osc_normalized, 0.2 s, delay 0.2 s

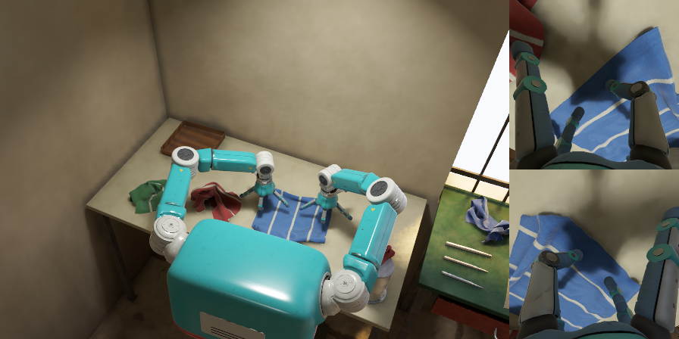R 524 -118 39, 0 -1 -100, -100 -8 0, 47, tips 0 -30 123, 96 0 108, 0 30 123, -94 0 111. L 505 124 37, 0 0 -100, 100 7 0, 47, tips 0 30 124, 92 0 112, 0 -30 123, -96 0 108. Base. Camera -667 -269 1460, 66 24 -71, 35 -94 0

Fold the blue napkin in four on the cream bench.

[-0.003, -0.003, -0.032, 0.000, 0.000, 0.000, 0.26, 0.000, 0.000, 0.000, 0.000, 0.000, 0.000, 0.000, 0.000, 0.000, 0.000, 0.000, 0.000, -0.002, -0.003, -0.033, 0.000, 0.000, 0.000, 0.26, 0.000, 0.000, 0.000, 0.000, 0.000, 0.000, 0.000, 0.000, 0.000, 0.000, 0.000, 0.000, 0.000, 0.000, 0.000]
